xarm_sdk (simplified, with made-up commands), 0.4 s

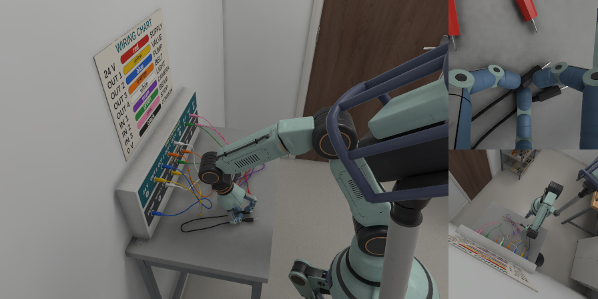R 376 69 3, -31 -22 -92, -88 44 19, 14, tips 0 -12 132, 17 10 130, -11 7 132. Base. Camera 131 664 829, 35 -68 -64, -89 -45 -2
arm.set_servo_cartesian([375.7, 69.2, 3.0, 168.3, -19.3, -112.8])
arm.set_gripper_position(85)
arm.move_thumb(0.0, -12.2, 132.2)
arm.move_index(17.4, 10.4, 130.1)
arm.move_middle(-10.5, 7.5, 132.2)
base.move(0.0, 0.0, 0.0)

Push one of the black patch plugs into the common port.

arm.set_servo_cartesian([373.8, 68.3, 1.9, 168.4, -19.4, -112.8])
arm.set_gripper_position(49)
arm.move_thumb(0.0, -9.6, 130.3)
arm.move_index(14.9, 8.2, 129.7)
arm.move_middle(-5.7, 3.4, 129.1)
